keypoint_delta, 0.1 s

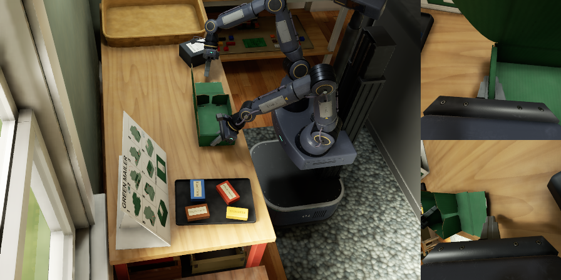R 69 1369 1590, -10 81 -58, -10 57 81, 0. L 101 1385 1178, -56 82 -3, -12 -4 99, 9. Base. Camera 2152, 5 76 65, 100 -6 0

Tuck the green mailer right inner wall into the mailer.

R500501501499497496498502503 L502507489497495509496499518 B500500500
